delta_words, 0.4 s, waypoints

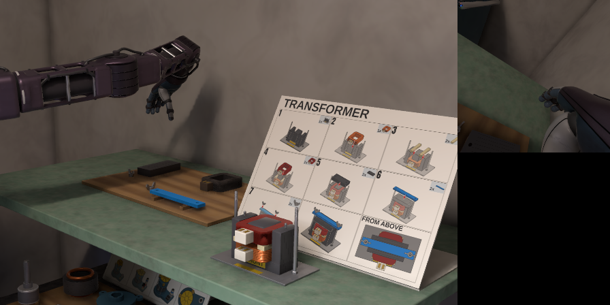R -180 292 1748, -5 100 -3, -54 0 84, 81, tips 13 -23 96, 18 102 96, 3 102 98, -10 102 95, -24 99 77. Base. Camera 454, 0 22 98, 100 -1 0

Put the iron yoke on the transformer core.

R up 1 near 1 tipaway 0t500500500i500500500m500500500r500500500l500500500 B500500507
